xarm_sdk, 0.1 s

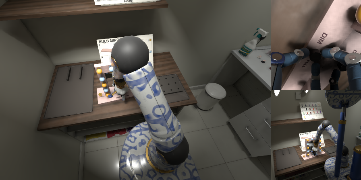R 476 153 42, 16 2 -99, 98 9 17, 27, tips 0 -23 145, 18 11 145, -18 10 145. Base. Head -10 55. Camera 11 139 756, 56 -10 -82, -17 -99 0
arm.set_servo_cartesian([475.6, 153.5, 42.4, 170.5, -0.2, 95.2])
arm.set_gripper_position(163)
arm.move_thumb(0.0, -22.8, 145.4)
arm.move_index(18.4, 10.7, 144.8)
arm.move_middle(-18.2, 10.1, 144.8)
base.move(0.0, 0.0, 0.0)
head.move(-9.8, 55.2)

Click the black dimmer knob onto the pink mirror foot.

arm.set_servo_cartesian([475.7, 153.6, 52.1, 170.5, -0.2, 95.2])
arm.set_gripper_position(200)
arm.move_thumb(0.0, -24.5, 146.2)
arm.move_index(21.5, 12.2, 145.7)
arm.move_middle(-21.3, 12.6, 145.7)
head.move(-9.7, 55.2)
